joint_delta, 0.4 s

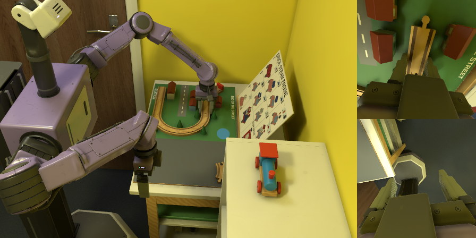R joints 152 48 46 126 -27 -92 85, 383 -182 992, 0 0 -100, 0 -100 0, 94. L joints 121 49 21 81 -40 -62 116, 532 444 763, 0 0 -100, 100 2 0, 39. Torso joints 668. Base. Camera 562 -923 1882, -9 75 -65, 99 11 -1

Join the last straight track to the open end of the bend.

L496500500498498505496489 B500500500
